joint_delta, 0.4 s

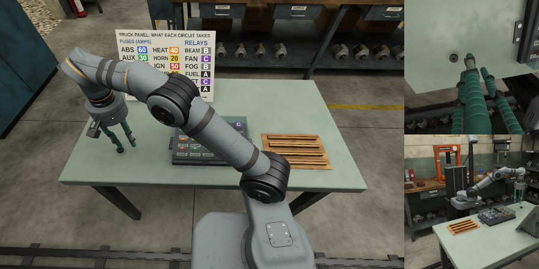R joints -7 -60 48 48 -32 102 2, 394 453 83, 0 -1 -100, 55 -83 1, 42. Torso joints 622. Base. Head 2 54. Camera 13 171 647, 59 2 -81, 3 -100 0

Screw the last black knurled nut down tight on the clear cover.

R390612564450506478263500 B500500500 E499500
